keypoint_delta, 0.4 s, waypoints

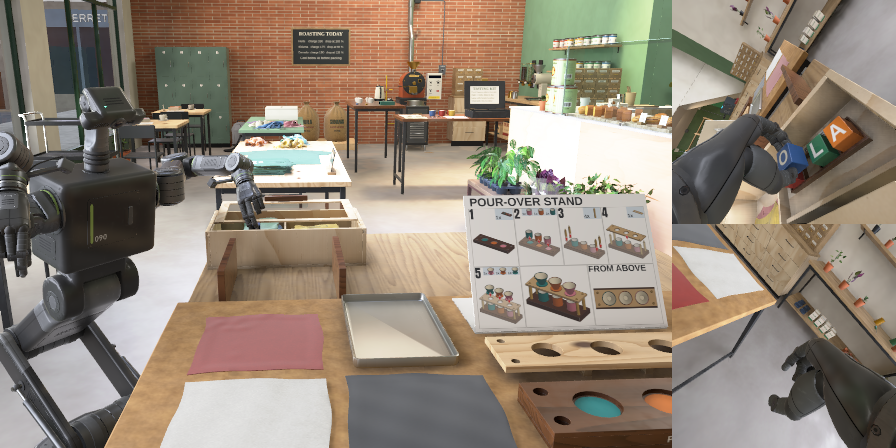R -583 358 1036, 1 100 0, 36 0 -93, 26, tips 16 18 124, 15 75 125, 6 44 74, -10 40 66, -22 39 60. L -254 472 1747, 34 93 -17, -7 20 98, 30, tips 15 -24 124, 24 -68 125, 7 -69 125, -10 -43 56, -22 -42 51. Base. Camera 1391, 0 26 97, 100 0 0

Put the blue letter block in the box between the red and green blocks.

R501500500497500504501500495t500500500i500500500m500500500r500500500l500500500 L500520499502497488500503517t502475493i498512497m499512496r500500500l501501501
